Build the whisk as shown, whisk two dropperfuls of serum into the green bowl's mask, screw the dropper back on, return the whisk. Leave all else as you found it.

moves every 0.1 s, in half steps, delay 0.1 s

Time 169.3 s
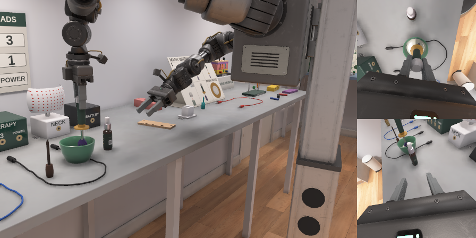C515 R468575546436552443434501575052e543517637 L425560497500600501556501417025e447465445

L464500488
L476500472
L492500462
L512498464
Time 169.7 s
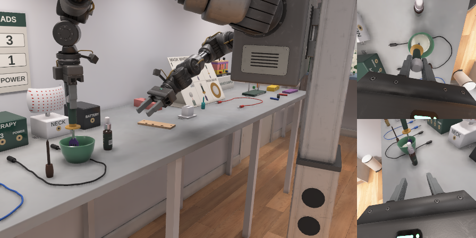C515 R468575546436552443434501575052e543517637 L418560495500600501557501418025e447466444

L528498472
L536498492
L536498512e502492498
L526498530e500492520
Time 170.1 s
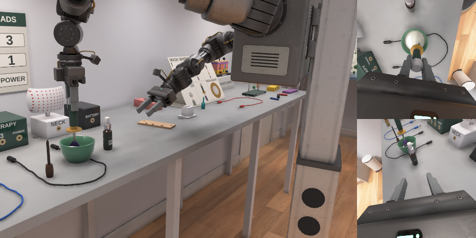C515 R468575546436552443434501575052e543517637 L422560490500600501557501418025e447466439

L510498538e498498534
L490500536e498502536
L476500526502500500500
L480502506508500500500
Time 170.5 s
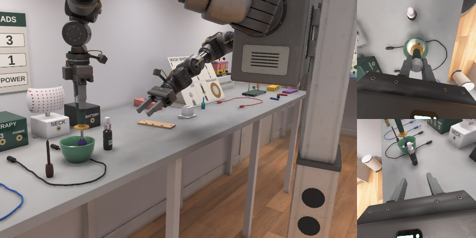C515 R468575546436552443434501575052e543517637 L425560497500600501556501417025e447465445

L490502486514500500500
L496504470524500498500
L498504462530500496500
L497508458534500496500
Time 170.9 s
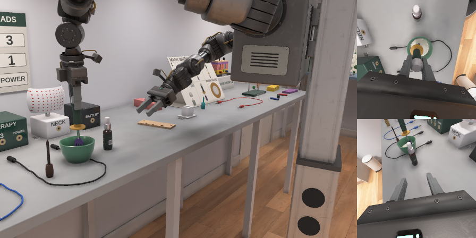C515 R468575546436552443434501575052e543517637 L422561494501599514557510418025e448469432

L495510460536500496500
L496512462534500496500
L498514464534500496500
L496518464534500496500
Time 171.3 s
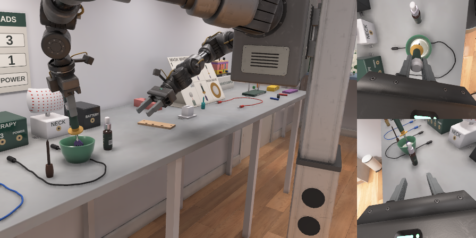C515 R468575546436552443434501575052e543517637 L421563487504594534557526422025e451474415

L496522464534500496500
L496522466534500498500
L498522470530498498500
L500514480520498498500
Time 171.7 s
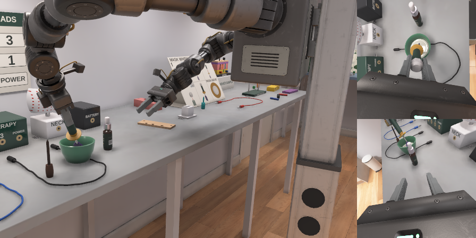C515 R468575546436552443434501575052e543517637 L420567480507582556558543431025e457484400

hold
hold
hold
hold
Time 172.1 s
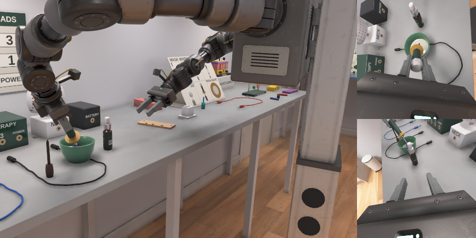C515 R468575546436552443434501575052e543517637 L420569477507577563559548435025e459487395

hold
L500506494506500500500
L498510490512500498500
L498512488514500498500
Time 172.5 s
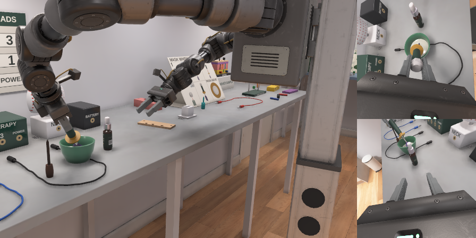C515 R468575546436552443434501575052e543517637 L420569477507576564559549436025e460488395

L498508490512500500526
L500506494
hold
hold
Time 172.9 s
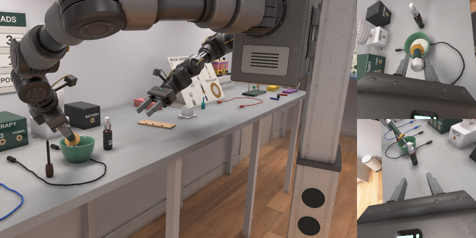C515 R468575546436552443434501575052e543517637 L419571475508571570559553440044e461491393

hold
hold
R490504490500496500500 L500488490
R476512478500492500500 L498474478
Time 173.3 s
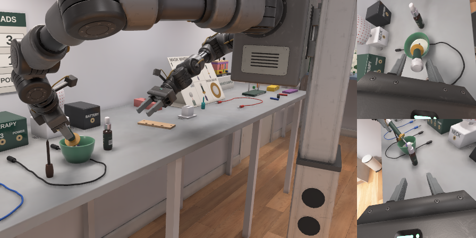C515 R468575546436552443434501575052e543517637 L420571475508571570559553440051e461491393

R458520463502488500500 L495458460e516474474
R443528451502484500500 L501450454498498496500e520468470
R435532443500480500500 L526460472490486488500
R439530445500480500500 L554480501480472476500
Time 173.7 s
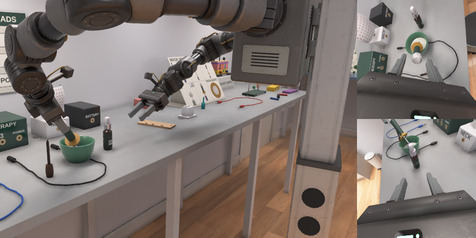C515 R460579539441553438428500569052e535519629 L419563468508571570560553440051e465486388

R453522459500484500500 L576492527474462470500
R470514474500490502500 L589500541470456468500
R484508488 L589502547468450468500
L581504549468448470500e467476542
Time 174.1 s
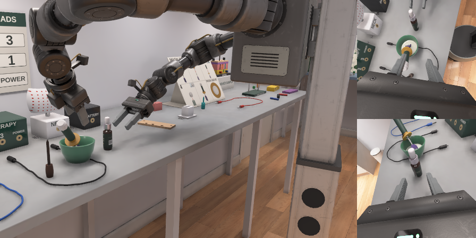C515 R449585529449552431420500560052e525522617 L436561473505583556585525454051e466483386

L567506553470448472500
L551508559470446474500
L533510568470444476500
L517510572470442480500
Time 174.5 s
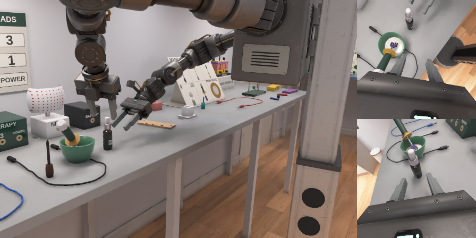C515 R449585529449552432420500560052e525522617 L448563482504591540599503483051e458479398

L499510578470442484500
L485510584472440488500e460478657
Re496494502 L475512586472440492500
L471512586472442494500
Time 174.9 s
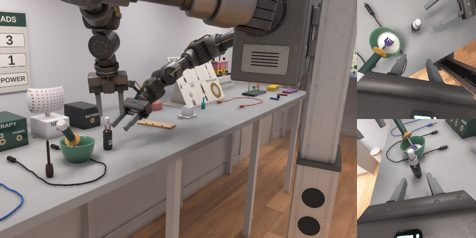C515 R449585529449552432420500560052e525521617 L448565501502598519595492532051e446474435

L473510576476450496500
L477510562482458498500
L485506542488470500500
L490504524492482502500
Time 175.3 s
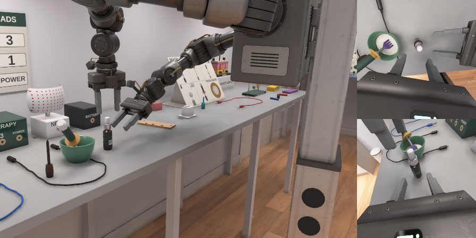C515 R449585529449552432420500560052e524521617 L442568516501600503578498563051e446475459

L494502512496492502500
hold
L500500500500500500500
hold
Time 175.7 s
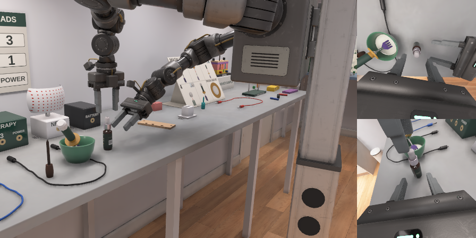C515 R449585529449552432420500560052e524521617 L441568518500600500574500567051e447475462

R500500498
R494504492 L500510502
R486510482 L500524504
R476516470 L500538502
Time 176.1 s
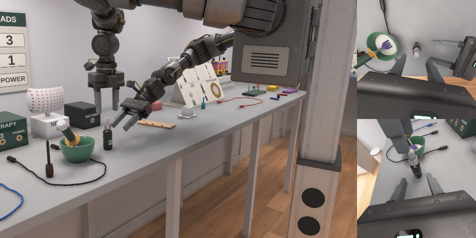C515 R448585528449552432420500560052e524521616 L441569518500600500574500567051e447476463

R472518462500500500495 L500544500500500500490
R474518464 L500544498
R480516468 L500536500e500518508
R484512476 L500528500
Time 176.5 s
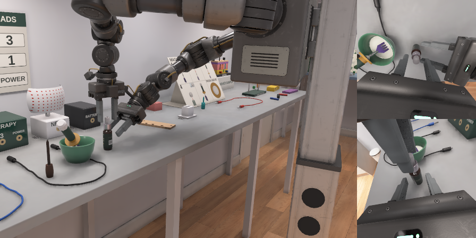C515 R443589521449552431420500559047e520525608 L441577519500600500574500567041e446482464

R488508482 L500520502
R494506490 L502514500
hold
hold
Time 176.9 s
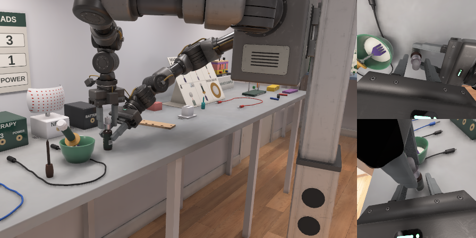C515 R440591517449552431420500560047e518526603 L441582519500600500574500567041e447484465

R500498500500500500460 L500498500500500500460
R500498502500500500460 L500498500500500500460
R500498500500500500460 L500498500500500500460
R500500500500500500462 L500500500500500500467
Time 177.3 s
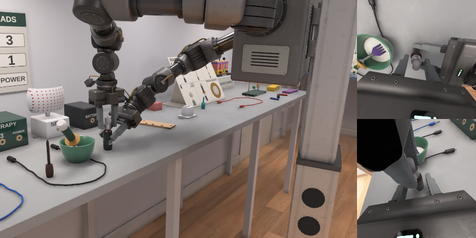C515 R440591518449552432420500560038e518526602 L441582519500600500574500567033e447484465

hold
hold
hold
hold
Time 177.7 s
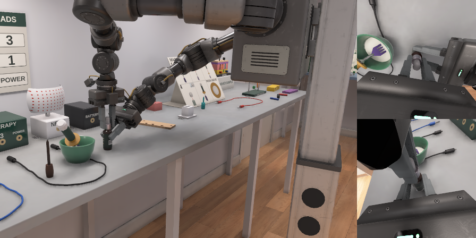C515 R440591518449552432420500560030e518526603 L441582519500600500574500567024e447484465

hold
hold
L502500500500544500500
L502500500500588500500
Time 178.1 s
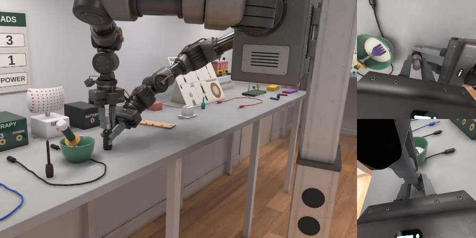C515 R440591518449552432420500560030e518526603 L441582519500600500576500565024e447484465

L502500502500606500500e504476512
R500500500 L502500502500606500500
L502500502500608500500
L500500502500608500500e504476512
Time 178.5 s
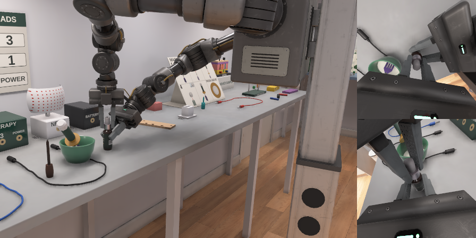C515 R440591518449552432420500560030e518526603 L441582519500600500600500504024e447480467

L500500500500610500500
L500500500502610500500e502490504
L502500500502608500500e500500498
L502500502502608500500e500504500
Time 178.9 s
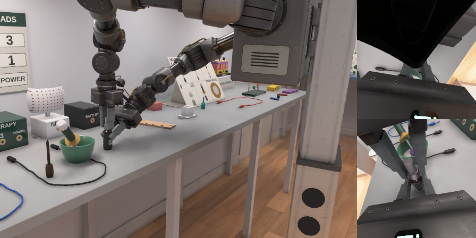C515 R440591518449552432420500560030e518526603 L441582519500600500573500431024e448476469

L502500502500608500500e498506496
L502500502502608498500
L502500502502608498500e500502500
L502500500502608498500
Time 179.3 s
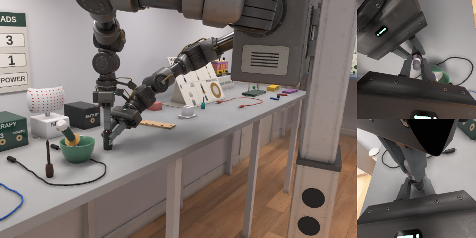C515 R440591518449553432420500560030e518526603 L441582519500600500493500400024e448477470

L502500500502608498500e500500498
L502500500502608498500e500500498
L502500500500608498500e498508496
L502500500500608498500
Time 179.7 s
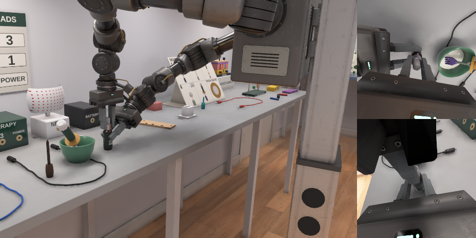C515 R440591518449553432420500560030e518526603 L441582519500600500431499427024e448476470

L502500500502608498500e498504494
L502500500500610498500
L502500500500608498500e498504494
L502500500500608498500
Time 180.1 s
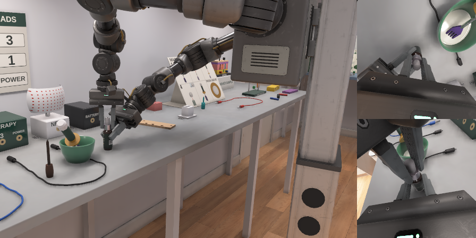C515 R440591518449553432420500560030e518526603 L441583519499600500400499498024e448476470

L502500500500608498500e498506494
L500500500500610498500
L502502498500606498500e500504500
L500500498500600498518
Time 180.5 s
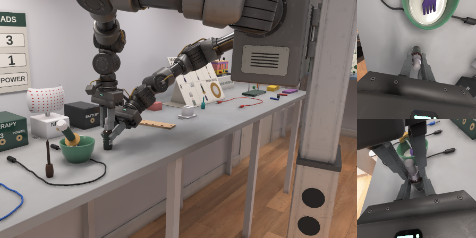C515 R440591518449552432420500560030e518526603 L441583519499600500435500576024e448476470

L502500500500562498500
L500500500500514500500
L500500500500456500500
L498500500500412500500
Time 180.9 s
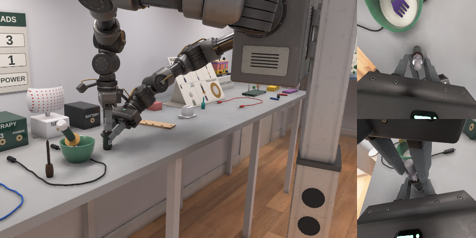C515 R440591518449552432420500560030e518526603 L441583519500600500465500594041e448476470

L496500500500390500500
L498500500500388500500
L500500500500388500500
L502500500500390500500
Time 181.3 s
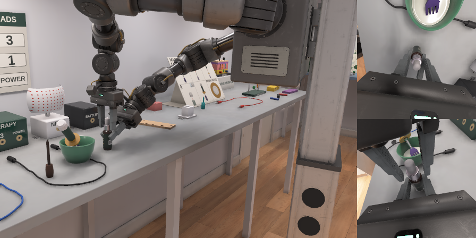C515 R440591518449552432420500560030e518526603 L441583519500600500413500548042e447481467

L502500500500388500500
L500500502500390500500
L500500506500390500500
L498502508500396502460
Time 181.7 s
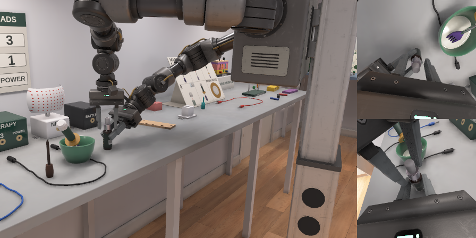C515 R440591518449552431420500559030e518526603 L441582518501600500408501462042e446487464

L498502502500430502460
L498502504500476500500
L500500500500526500500
L502502502500562500500
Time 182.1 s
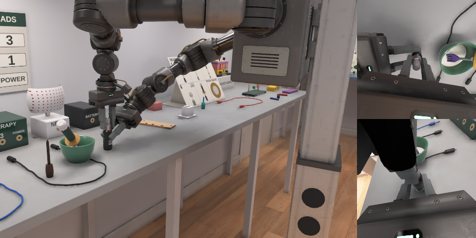C515 R440591518449552432420500560030e518526603 L441583519500600500430500428024e446489464

L502502502500580500500e502480510
L502502502502582500500
L502502500502582500500
L500502500500578500500
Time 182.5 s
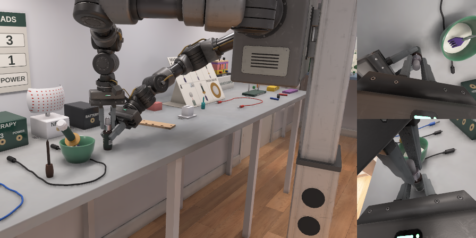C515 R440591518449552432420500560030e518526603 L441583519500600500404500472024e447486465

L500502500500566500500
L500502502500550500500
L500502500500542500500
L500502500500540500500
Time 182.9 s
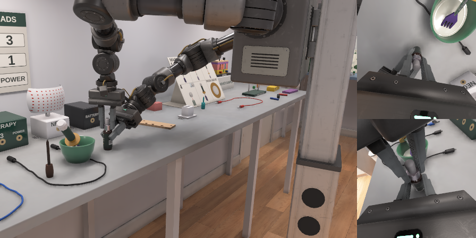C515 R440591518449552432420500560030e518526603 L441583519500600499402500518024e447483466

L502502500502540500500
L502502500502540500500
L502502500500532500500
L502502502500522500500
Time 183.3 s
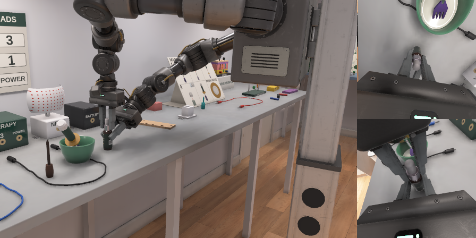C515 R440591518448552432420499560030e518526603 L441583519500600500412500548024e447482467

R500500500500500500500 L500500500500500500500
hold
hold
hold
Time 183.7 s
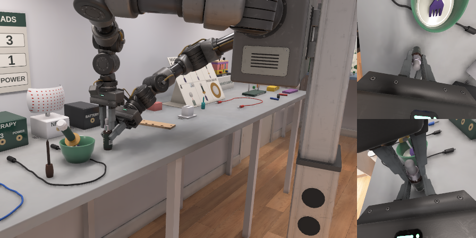C515 R440591518448552432420500560030e518526603 L441583519499600500413500550024e447481467

hold
L500500500500498500528
hold
hold
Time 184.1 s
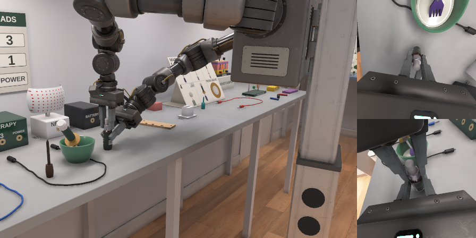C515 R440591518449552432420500560030e518526603 L441583519500600500413500549024e447482467

hold
hold
hold
hold
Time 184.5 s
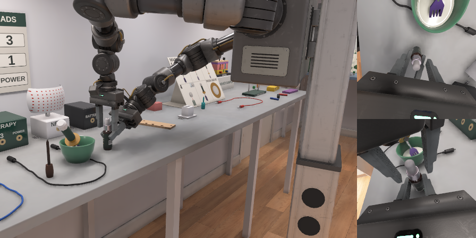C515 R440591518448552432420499561030e518526603 L441583519500600500413500549052e447482467

L500490500
L500474500
L500452498
L498432494502500500500
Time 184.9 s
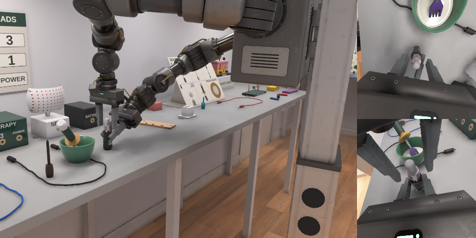C515 R440591518448552432420500561030e518526603 L441581519500600500413500549052e447480466

L490436472512496498500
L475458442524490496500
L463478414534484494500
L457486397542482491500
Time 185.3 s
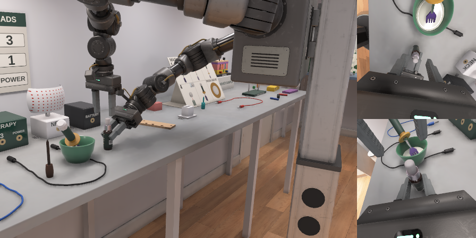C515 R440591518448552432420500561030e518526603 L439569513500600508411497546052e446473452

L455488391544482489500
L455486395544482487500
L455484397544482485500e558530341
L457484399544484485500
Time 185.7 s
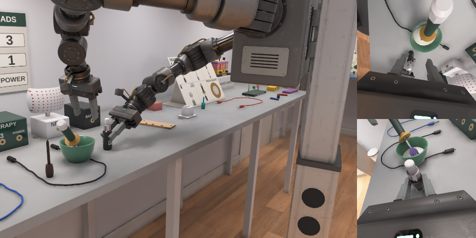C515 R440591517448553433420499561030e518526603 L429566491504592538406491532052e451479412

L461486406540486487500
L465488416534488488500
L473490438524492490500
L481492460516494494500
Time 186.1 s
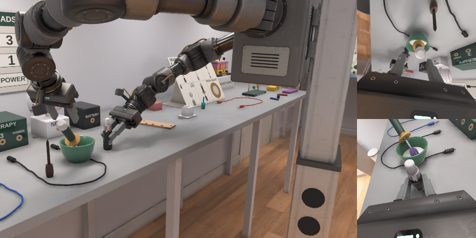C515 R440591517448553433420499561030e518526603 L421563471507577564402494519052e463485390

L490496480510496496500
hold
hold
hold
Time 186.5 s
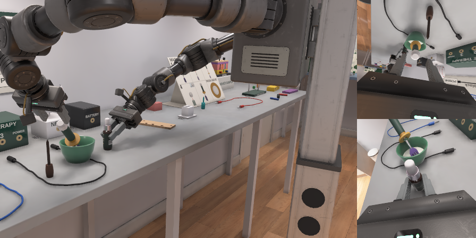C515 R440591518448552432420500561030e518526603 L418562465508571570401496516052e466487387

hold
hold
L502500502
hold
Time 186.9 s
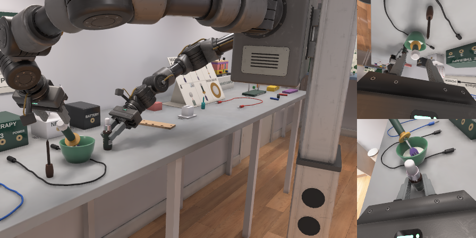C515 R440591518448552432420500561030e518526603 L418562465508571570401496516052e466487387

hold
L500502502
L504510514
L508520526500502500500
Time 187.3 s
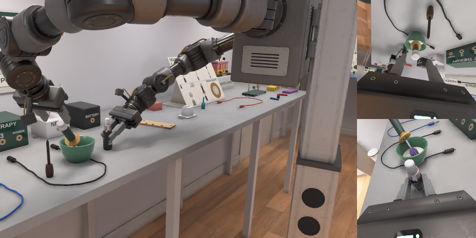C515 R440591518448552432420499561030e518526603 L418562466508571570401496516052e465487387

L510532536
L507538540500500500492
L504532534
L502522522
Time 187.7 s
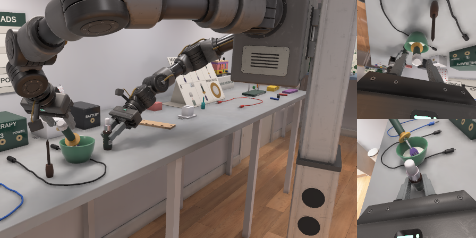C515 R440591518448552432420500561030e518526603 L420568472509571570401496517052e463490391

L502510512500500500500
L502502504
hold
L500500500500500500460
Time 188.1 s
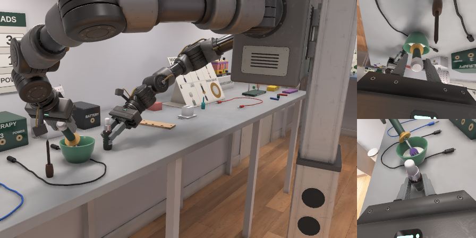C515 R440591518448552432420500561030e518526603 L420571476509571570401496517044e461492393

L500500500500500500460
L500500500500500500470
hold
hold
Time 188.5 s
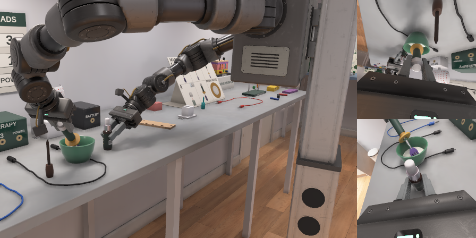C515 R440591518448552432420500561030e518526603 L420571475509571570401496516026e461492393

hold
hold
hold
hold
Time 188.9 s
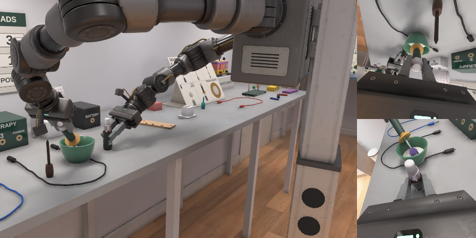C515 R440591518448552432420500561030e518526603 L420571475509571570401496517025e461492393

hold
L500500498
hold
hold
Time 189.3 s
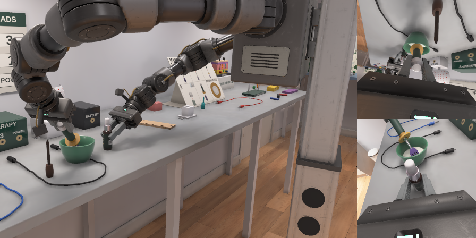C515 R440591518448552432420500561030e518526603 L420571475509571570401496517025e461492393

hold
R500486500 L500490502492500500500
R502468502 L500480508482500502500
R508442510 L502464518468500504500
